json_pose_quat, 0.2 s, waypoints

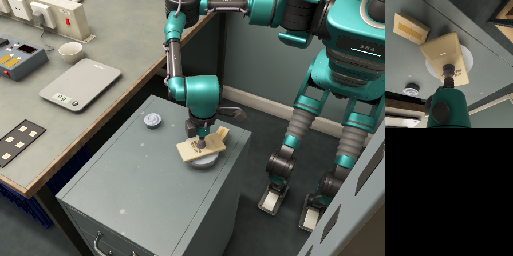R 426 -289 55, 4 -1 -100, 71 71 2, 0. Camera 893 -50 700, -58 -33 -74, -48 88 -1
{"arm": {"position": [0.426, -0.289, 0.055], "rotation": [0.020, 0.382, 0.924, 0.004], "gripper": 0.000}}

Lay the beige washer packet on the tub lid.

{"arm": {"position": [0.427, -0.289, 0.054], "rotation": [0.021, 0.383, 0.924, 0.004]}}
